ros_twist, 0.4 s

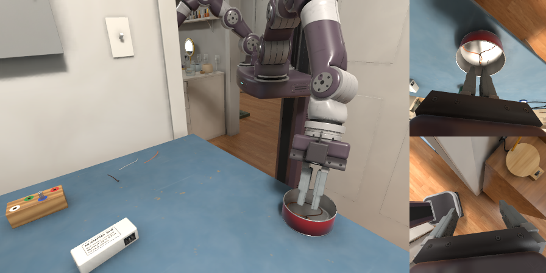R 513 -73 940, 5 42 -91, 100 -8 2, 94. L 150 733 840, 24 33 -91, -81 58 0, 14. Base. Camera 355 1081 1148, -2 -91 -41, -100 5 -5

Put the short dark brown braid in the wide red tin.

right_twist: {linear: {x: 0.000, y: -0.001, z: 0.000}, angular: {x: 0.00, y: 0.00, z: 0.00}}
right_gripper: {position: 0.094}
left_twist: {linear: {x: 0.153, y: -0.075, z: 0.084}, angular: {x: -0.05, y: 0.04, z: -0.43}}
left_gripper: {position: 0.014}
cmd_vel: {linear: {x: 0.000, y: 0.000}, angular: {z: 0.000}}
